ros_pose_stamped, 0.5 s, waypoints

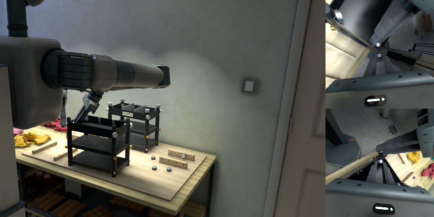R 459 130 1026, -23 50 -84, 63 73 26, 19. L 414 171 1027, -33 -38 -87, -57 -65 50, 22. Base. Camera -626 -879 1511, 87 41 -26, 44 -90 5
right_pose: {position: {x: 0.4589, y: 0.1301, z: 1.0260}, orientation: {x: -0.302, y: -0.909, z: -0.207, w: 0.198}}
right_gripper: {position: 0.0190}
left_pose: {position: {x: 0.4136, y: 0.1707, z: 1.0267}, orientation: {x: 0.905, y: -0.338, z: -0.089, w: 0.243}}
left_gripper: {position: 0.0220}
base: {forward: 0.0000, left: 0.0000, turn_left: 0.000}

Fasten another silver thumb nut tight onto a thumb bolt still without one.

right_pose: {position: {x: 0.4573, y: 0.1319, z: 1.0261}, orientation: {x: -0.302, y: -0.909, z: -0.206, w: 0.198}}
right_gripper: {position: 0.0000}
left_pose: {position: {x: 0.4152, y: 0.1717, z: 1.0268}, orientation: {x: 0.905, y: -0.337, z: -0.089, w: 0.242}}
left_gripper: {position: 0.0370}
base: {forward: -0.0003, left: 0.0000, turn_left: 0.000}
